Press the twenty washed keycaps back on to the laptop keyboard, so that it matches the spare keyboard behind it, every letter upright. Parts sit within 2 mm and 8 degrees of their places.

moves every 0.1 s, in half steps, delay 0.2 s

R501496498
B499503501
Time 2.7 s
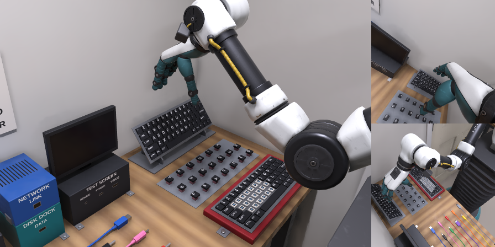C529 R497580431500600500423500564096t515488623i521606624m504606625r487607622l472604602e557574365

B495512505
B491523509
B487534513
B484541516
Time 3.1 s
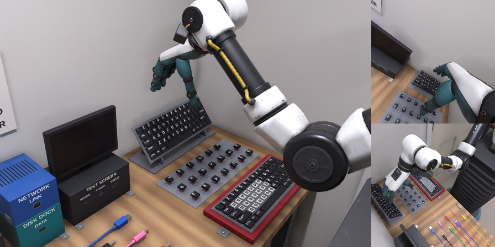C529 R495580428500600499423501564096t515488623i521606624m504606625r487607622l472604602e556574363

R497496490 B483545517
B483545517
B484541516
B486534514
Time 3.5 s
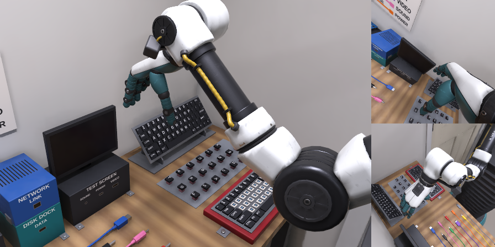C529 R482579403500600500420500560096t515488623i521606624m504606625r487607622l472604602e547574344

B490525510
B495515506
hold
R502500508
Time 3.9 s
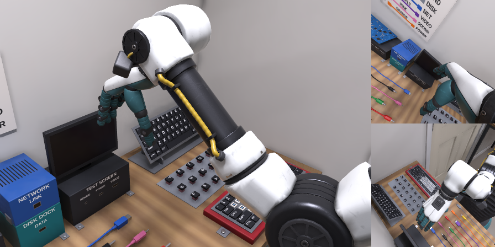C529 R474579386500600500418500557096t515488623i521606624m504606625r487607622l472604602e541574328

hold
hold
hold
hold
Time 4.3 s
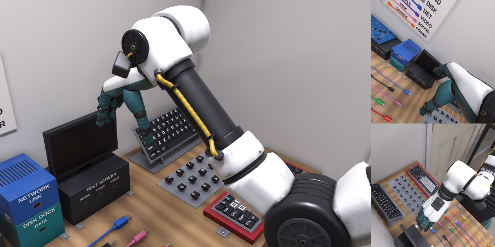C529 R474580387500600499418501557096t515488623i521606624m504606625r487607622l472604602e541574327

hold
hold
hold
hold
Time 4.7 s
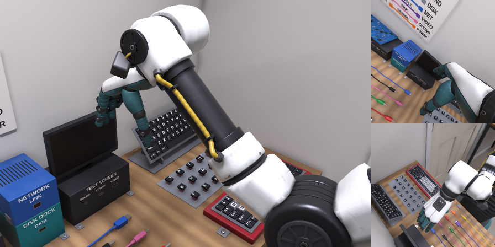C529 R474580386500600500418500557096t515488623i521606624m504606625r487607622l472604602e540574327

hold
R501502496
R501516496e501518502
R501530498e499536502
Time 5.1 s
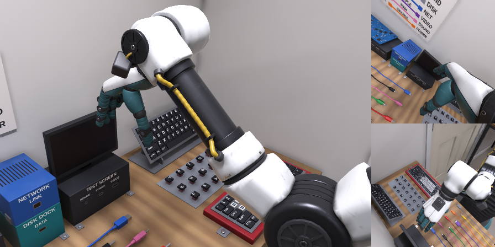C529 R474580386500600499418500557096t515488623i521606624m504606625r487607622l472604602e541574327

R501536498e495544503
R499520498e495532503
hold
hold
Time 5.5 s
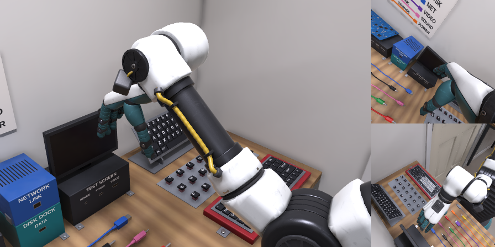C529 R474587386500600499418501557096t515488623i521606624m504606625r487607622l472604602e541580327

hold
hold
hold
hold
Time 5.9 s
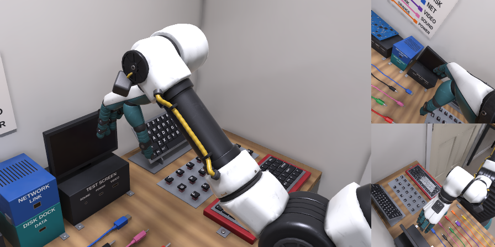C529 R474586386500600500418500557096t515488623i521606624m504606625r487607622l472604602e540582327

Rm500497500
Ri498500500m500480498r500487501l500497502
Ri496500500m500453483r500460494l502476507
Ri495500500m502444459r502439468l506444494
Rm503461454r503449451l507439465
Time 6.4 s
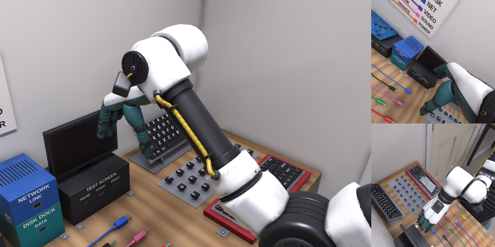C529 R474587386500600499418500557096t515488623i520606624m504593624r487598622l472602604e540582327

Ri498500500m502485468r502476453l504462454
Rr501496474l501491465
Rm500500496l500500488
Rt500502501i500498501l501501495
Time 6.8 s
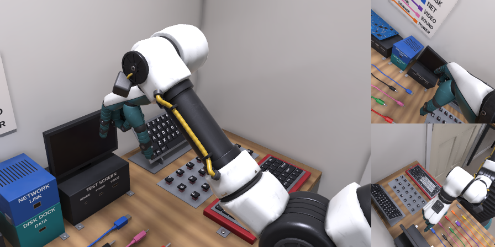C529 R474587386500600500418500557071t515488623i516605624m506544577r490540571l478537569e540582327

R504498499t500512501i500489501m500500499
R509498502
R518508506500502500500t500513501i500487497
R525522510i500487488
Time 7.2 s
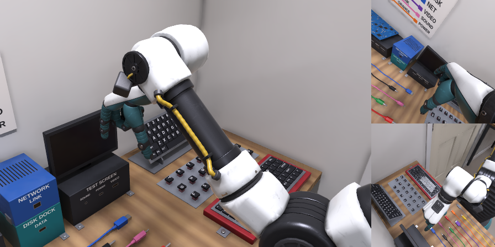C529 R475587387500600500418500557062t515493624i516597625m506544574r490540566l479539560e540582327

R533538514500504500500t500503498i500486483
R538544517t500506493i501489486
R540546518500502500500t500510485i501490493
R541544520502502499500t500510484i501490499
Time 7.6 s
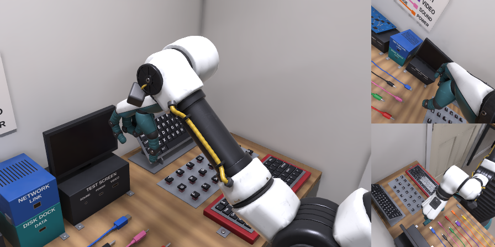C529 R480593389500600499419500558042t515504624i516579611m506544574r490540566l479539560e545585328

R541544520502504499500t501510488i501495500
R540548518t501510494i500495500
R540548518500502500500t501511498i500497500
R540546518500502500500t500503499i500497499
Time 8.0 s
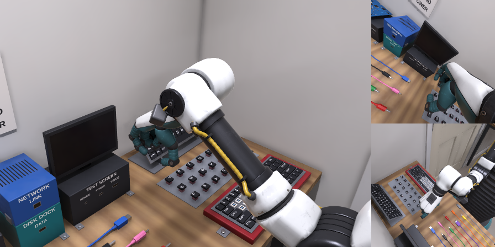C529 R488603394500600500420500560024t516517607i517570608m506544574r490540566l479539560e555591330

R540544518500504500500t500496500i500499500
R540544518t500501500
R540544518501502502500
R544546519500502500500
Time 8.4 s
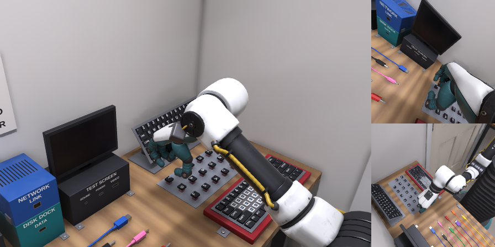C529 R496613398500600499421501561019t517521606i517567607m506544574r490540566l479539560e566596333

R544544519500504500500i500497499
R543544520t501509497i502490496m500500498r500500498l500501498
R538544519t501500500i500499500m499500500r500500499l500500499
R534546518502502499500t500500501i499503501m500500501r500500501
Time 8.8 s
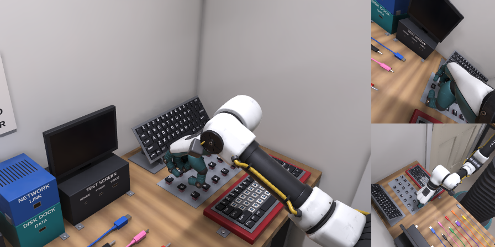C529 R505622402500600499422501563014t517526606i517565607m506544574r490540566l479539560e577598335

R526542512502504499500r500500501l500500501
R516534506
R509526502
R504520499
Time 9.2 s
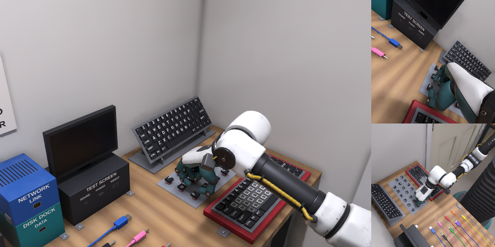C529 R511632406500600500423500564012t517527607i517566607m506544575r490540566l479539559e586599337

R499512498
R499506498
hold
hold
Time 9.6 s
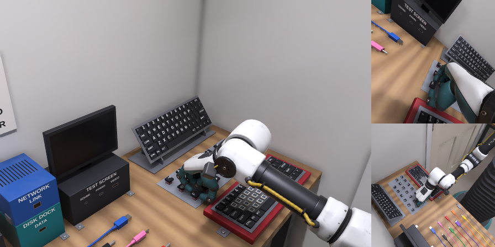C529 R512636406500600500423500564013t517527607i517566607m506544575r490540566l478539560e587599336

hold
hold
hold
R499494496
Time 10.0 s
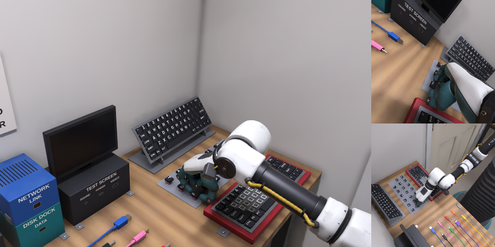C529 R512636406500600500423500564013t517527607i517566607m506544575r490540566l478539560e587599336

hold
hold
hold
R501496502t501505499i501495500
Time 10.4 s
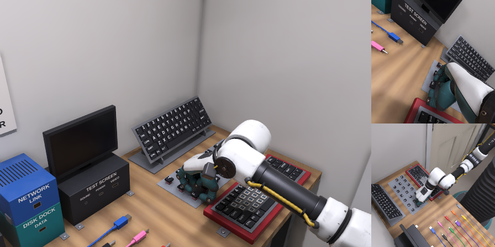C529 R512636406500600500423500564013t517527607i517566607m506544575r490540566l478539560e587600336

R499496504
R499496504
Rt500502500i500495500
hold
Rt500502500i500495500
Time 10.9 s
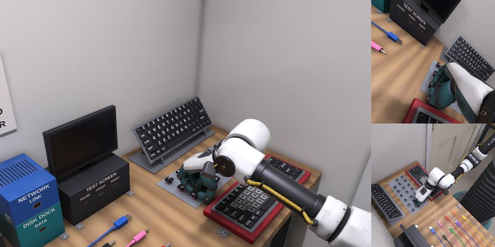C529 R512636407500600500423500564006t518532606i518562608m506544575r490540566l478539560e587599337

R499498498t500499499i500499499m500500499
R500496500t500501499i500498498m500500497r500500497l501500498
R500490500
R499482498t500504499i500497499m500500497r500500497l501500497
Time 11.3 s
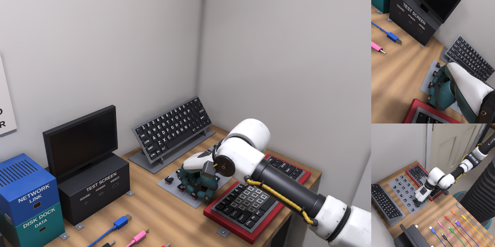C529 R512636407500600500423500564005t518532606i518559608m506544574r490540566l478539560e586599337

R510476497t500503499m500500497r500500497
R522474496m500500497r500500497l500500498
R540474495i501496498m500500497l500500498
R557478495m500500497r500501498l500501498
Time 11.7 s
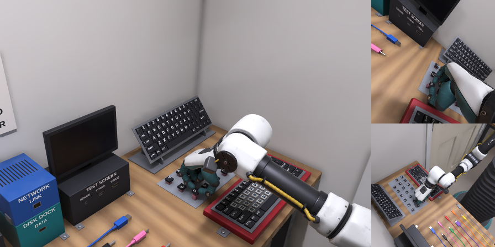C529 R513633407500600500423500564004t518532606i518560608m506544570r490540562l479539556e587599337

R576484496
R586492496
R592496494
R587500493
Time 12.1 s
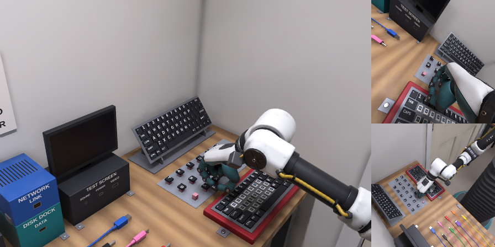C529 R525629407500600500423500564004t518532607i518559608m506544567r490541560l479540554e601598340

R575502494
R561504496
R539504498
R520504499
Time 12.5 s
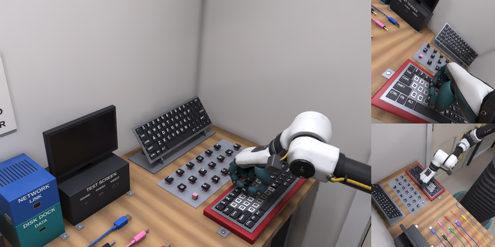C529 R541630406500600500423500564004t518532607i518559608m506544567r490541560l479540554e626589346

R508502498
R502502499
hold
hold
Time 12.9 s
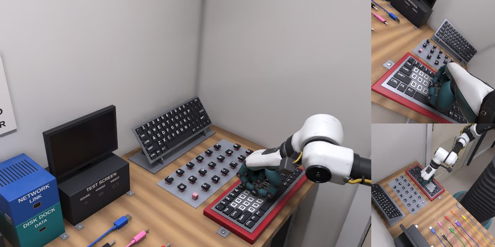C529 R547631406500600500423500564004t518532607i518559608m506544567r490541560l479540554e634583348

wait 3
R498498499
hold
hold
R498504501
R498508501
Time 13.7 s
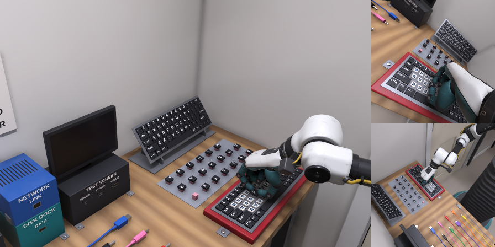C529 R547631406500600500423500564004t518532607i518559608m506544567r490541560l479540554e633583348

hold
hold
hold
R500498500t500501499i500498499
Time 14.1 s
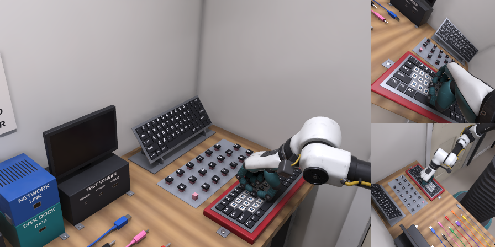C529 R546633406500600500423500564004t518532607i518559608m506544567r490541560l479540554e633584347

Rt499500500i500499500
Rt500498500i500502500
Rt500495500i500505500
R498498499t500495500i499507500m500500502r500500502l500500501
Rm500500505l500499502
Rm500500506l500499504
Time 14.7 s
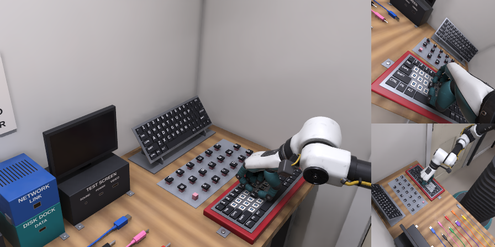C529 R547633406500600500423500564007t517530607i518561608m506544567r490541560l479540554e633584347

Rm500500505r500500502l500499504
R498494499501500502500l500500502
R496488501503500505500r500500502l500500502
R489488507506500509500m500500501r500500502
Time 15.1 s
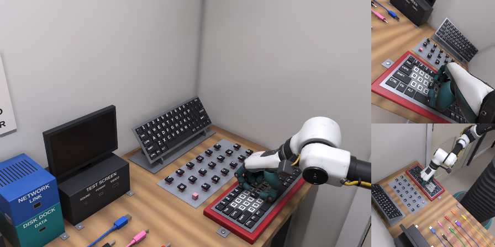C529 R546633406500600500423500564013t517527607i517567608m506543572r490541562l478539558e633584347

R479492514509500510500
R477500514506500509500r500500502l501500500
R484506509
R494510502r500499501
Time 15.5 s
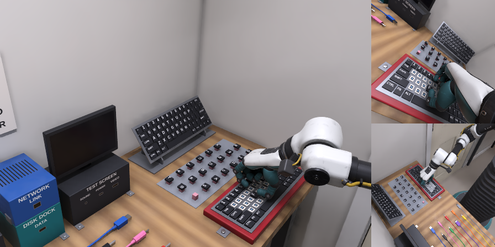C529 R544632408495600504424494564013t517527607i517567608m506543574r490541565l478539560e633584347

R500508500
hold
R499504498
hold
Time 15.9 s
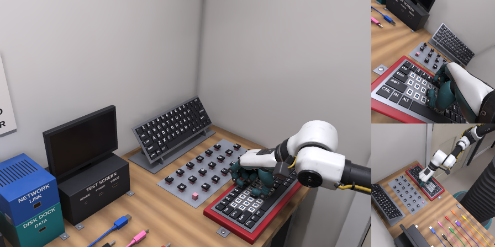C529 R543633410493600505424491564013t517527606i517567608m506543574r490540566l479539560e630586346

hold
R500494500
R498484501
R488476503
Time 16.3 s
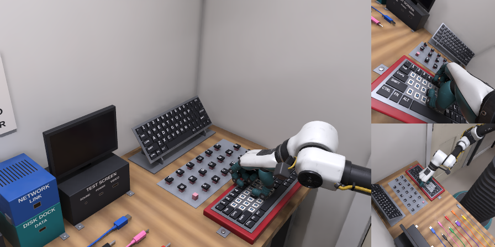C529 R543633410493600505424491564013t517527606i517567608m506543574r490540566l479539560e630587346

R478474504499500498500
R462482506499500496500
R447490510497502495500
R431496514497502495500
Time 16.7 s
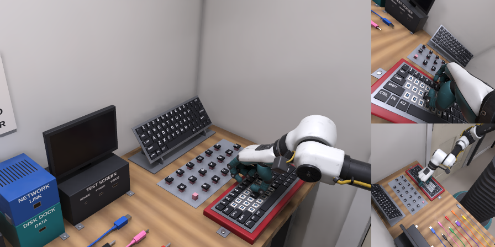C529 R541630410494600505424492564013t517527607i517567608m506543574r490540566l479539559e629586347

R422500517497500495500
R427506513497500495500
R440512510497500497500
R460516506499500496500
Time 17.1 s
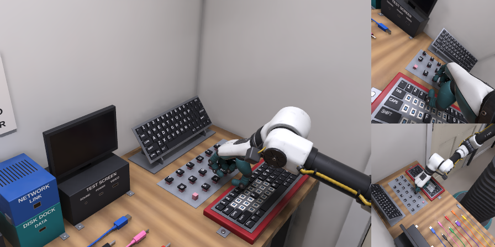C529 R528629413497600502424496565013t517527607i517567608m506543574r490540566l479539559e609594346

R472518503499500496500
R486518502499500498500
R496516499
R501510498
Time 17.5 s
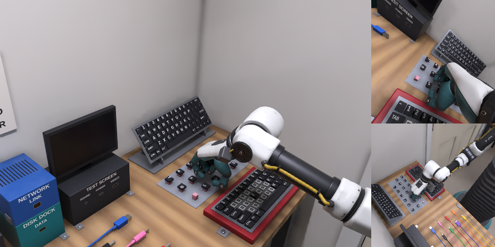C529 R519633415500600500424500565013t517527607i517567608m506543574r490540566l479539559e594596344

R501504498
R499500498
hold
hold
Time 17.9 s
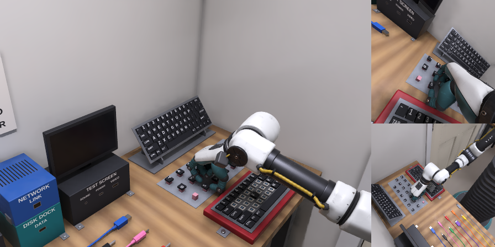C529 R518636415500600500424500565013t517527607i517567608m506543574r490540566l479539559e593597344

hold
hold
hold
R501496498
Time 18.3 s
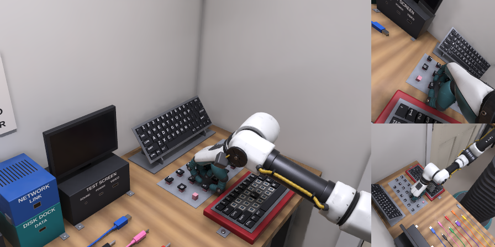C529 R518636415500600500424500565013t517527607i517567608m506543574r490540566l479539559e593597344

hold
R501496498
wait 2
Rt500505500i500495500
R499496496
Ri501495500
Rt500502500i501494500
Ri501494500
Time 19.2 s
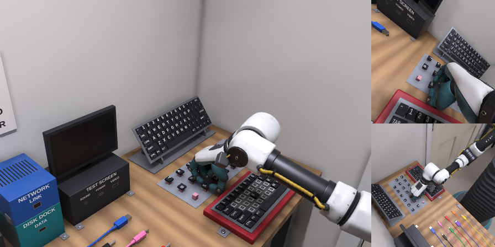C529 R518636415500600500424500565008t517530607i518563608m506543574r490540566l479539559e593597344

Rt500502500i500494500
Rt500500499i500499499
Rt501502498i501497497m500500498r500501498l500500498
Rm500500497r500500497
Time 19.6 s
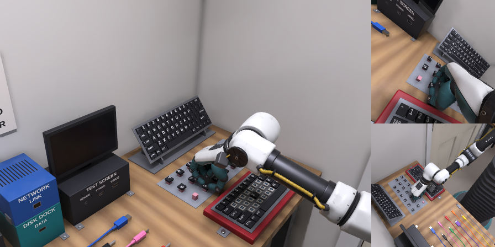C529 R518636415500600500424500565004t517532607i518558609m506543574r490540566l479539559e593597343

Rt501504498i501495498m500500497l500500497
Rm500500497r500500497
Rm500500497r500500497l501500498
Rm500500497l500501498
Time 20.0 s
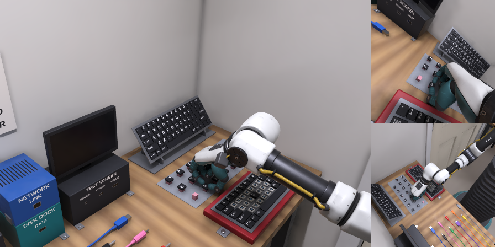C529 R518636415500600500424500565004t518532607i519559608m507543571r491540563l479539557e593597343

R499496498t499503498m500500497r499501498
R499492498
R499486498
R505478495
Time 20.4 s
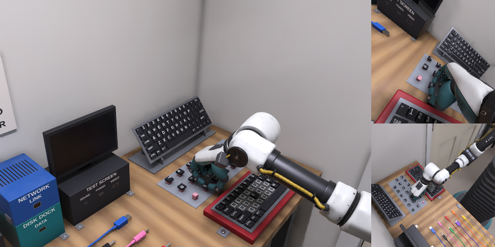C529 R518636415500600500424500565004t518532607i519559609m507544568r490540560l479540555e593597343

R511474489
R525474479
R541474466
R556482454
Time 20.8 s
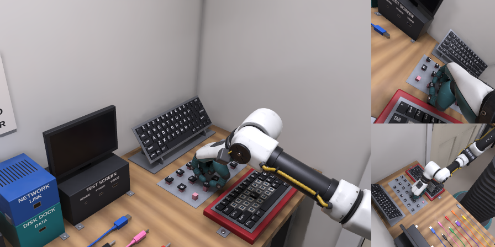C529 R519633414500600500424500565004t517532607i519559609m507544567r490541560l478540555e595597344

R568490445
R570498446
R561502457
R544506470
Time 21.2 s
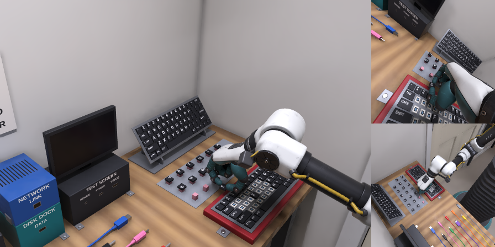C529 R530629406500600501424500565004t517532607i519559609m507544567r490541560l478540555e610596341

R526506481
R512506491
hold
R499502498
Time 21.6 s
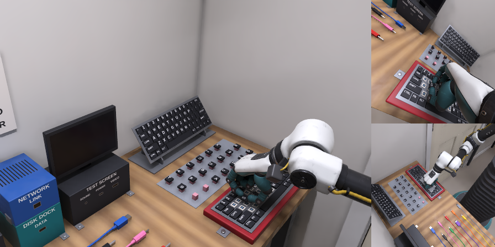C529 R540631399500600500424500565004t517532607i519559609m507544567r490541560l478540555e625592340

hold
hold
hold
hold
